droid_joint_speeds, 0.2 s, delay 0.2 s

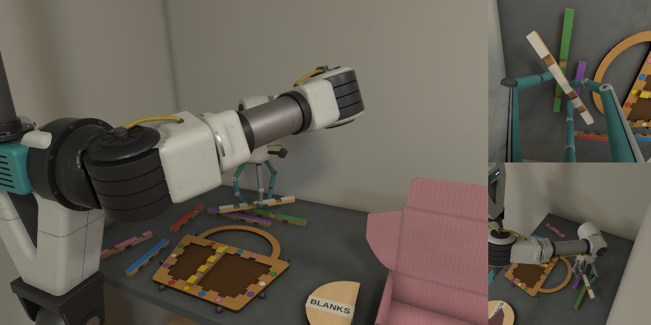R joints 101 32 -113 81 -80 74 68, 590 -115 55, 1 0 -100, -93 37 -1, 49, tips 0 -44 200, 5 3 199, -37 22 199. Torso joints 359. Camera -295 -553 583, 82 44 -37, 46 -89 -5

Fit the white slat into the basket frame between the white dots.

[0.05, 0.23, 0.03, 0.60, -0.15, 0.00, -1.17, 0.80, 0.000, 0.000, 0.000, 0.000, 0.000, 0.000, 0.000, 0.000, 0.000, 0.002]
